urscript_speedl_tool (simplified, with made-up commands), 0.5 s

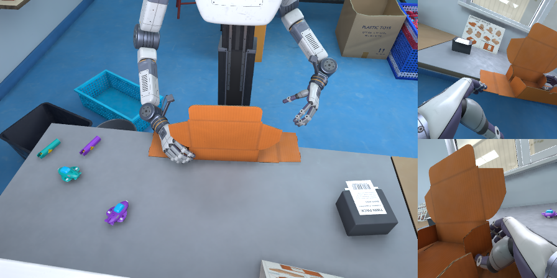R -71 825 701, 81 51 -29, -8 -39 -92, 48, tips 20 17 124, 21 82 125, 4 78 125, -12 75 121, -27 77 109. L 310 805 888, -80 57 -16, -20 0 98, 96, tips 15 12 123, 21 -105 124, 4 -106 125, -12 -107 121, -28 -105 102. Base. Camera 1608, -1 74 68, 100 1 0

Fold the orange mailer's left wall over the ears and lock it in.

right: speedl(in_tool([0.000, 0.000, 0.000, 0.00, 0.00, 0.00]), a=5)
right: rq_move(124)
right: set_thumb([0.000, 0.000, 0.000])
right: set_index([0.000, 0.000, 0.000])
right: set_middle([0.000, 0.000, 0.000])
right: set_ring([0.000, 0.000, 0.000])
right: set_little([0.000, 0.000, 0.000])
left: speedl(in_tool([-0.063, -0.005, 0.039, 0.00, 0.00, 0.00]), a=5)
left: rq_move(18)
left: set_thumb([0.000, -0.017, 0.004])
left: set_index([0.000, 0.014, 0.003])
left: set_middle([0.000, 0.013, 0.000])
left: set_ring([0.000, 0.014, 0.001])
left: set_little([0.000, 0.008, 0.005])
set_base([0.000, 0.000, 0.000])
